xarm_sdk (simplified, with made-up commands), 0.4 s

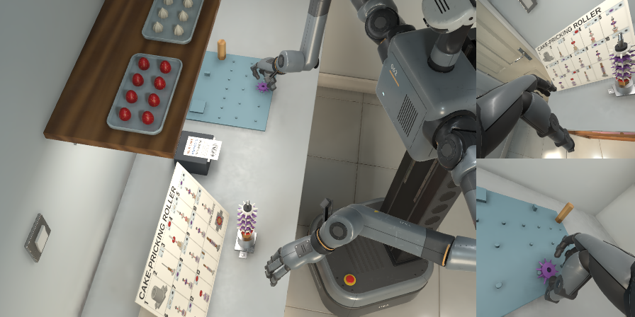R 342 -491 834, 2 0 -100, 31 -95 1, 24, tips 17 18 108, 26 75 109, 6 44 75, -13 40 66. L 530 301 1049, 1 0 -100, -100 0 -1, 96, tips 17 13 122, 29 -106 123, 6 -107 125, -18 -107 121. Base. Camera 841 835 2437, -16 -53 -83, -96 28 1
right.set_servo_cartesian([342.2, -490.8, 833.7, 179.7, -1.1, 18.0])
right.set_gripper_position(216)
right.move_thumb(16.9, 18.2, 108.0)
right.move_index(26.5, 74.6, 109.5)
right.move_middle(5.6, 43.6, 74.9)
right.move_ring(-13.1, 40.1, 66.4)
left.set_servo_cartesian([529.7, 300.5, 1049.3, -179.5, 0.2, -90.0])
left.set_gripper_position(850)
left.move_thumb(16.9, 12.7, 122.0)
left.move_index(29.1, -106.0, 123.5)
left.move_middle(5.6, -106.9, 124.6)
left.move_ring(-18.0, -107.0, 121.0)
base.move(0.0, 0.0, 0.0)

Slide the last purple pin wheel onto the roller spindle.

right.set_servo_cartesian([340.2, -490.5, 816.2, 179.8, -1.1, 10.9])
right.set_gripper_position(205)
right.move_thumb(17.4, 19.8, 108.0)
right.move_index(26.3, 73.1, 109.5)
right.move_middle(5.6, 43.6, 75.0)
right.move_ring(-13.3, 39.9, 66.3)
left.set_servo_cartesian([529.9, 300.5, 1049.2, -179.6, 0.2, -90.0])
